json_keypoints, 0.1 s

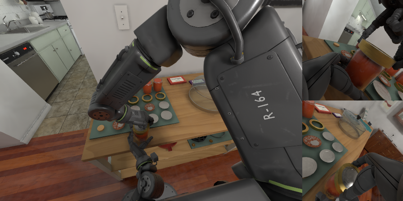R 372 -17 893, 0 -2 -100, 10 -100 2, 69, tips 11 -2 105, 20 80 107, 6 79 106, -9 36 47, -18 35 43. L 366 -13 808, 85 -43 -29, -45 -89 0, 81, tips 12 11 103, 18 -90 104, 3 -90 106, -11 -90 102, -24 -88 86. Base. Head -11 45. Camera 132 -15 1280, 69 -13 -71, -19 -98 0
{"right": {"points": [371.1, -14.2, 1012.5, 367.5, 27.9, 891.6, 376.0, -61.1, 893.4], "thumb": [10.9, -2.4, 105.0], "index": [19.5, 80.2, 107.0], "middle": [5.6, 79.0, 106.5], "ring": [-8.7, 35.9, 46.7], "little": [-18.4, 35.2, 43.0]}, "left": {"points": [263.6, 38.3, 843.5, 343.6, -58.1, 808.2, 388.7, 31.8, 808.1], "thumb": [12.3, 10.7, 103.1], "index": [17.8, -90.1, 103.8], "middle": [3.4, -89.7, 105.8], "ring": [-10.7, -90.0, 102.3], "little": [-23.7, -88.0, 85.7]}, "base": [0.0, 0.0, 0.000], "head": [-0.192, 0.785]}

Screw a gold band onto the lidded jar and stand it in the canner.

{"right": {"points": [397.8, -42.6, 1050.7, 391.3, -8.3, 929.9, 405.6, -81.7, 931.5], "thumb": [11.6, 32.1, 104.1], "index": [18.3, 68.4, 108.8], "middle": [5.3, 59.9, 103.5], "ring": [-8.9, 35.2, 47.1], "little": [-18.0, 35.2, 43.1]}, "left": {"points": [267.9, 44.1, 847.6, 347.8, -52.2, 812.3, 392.9, 37.7, 812.2], "thumb": [12.4, 11.0, 103.6], "index": [17.8, -89.2, 103.7], "middle": [3.5, -90.0, 105.7], "little": [-23.6, -88.2, 85.7]}, "base": [0.0, 0.1, 0.000]}
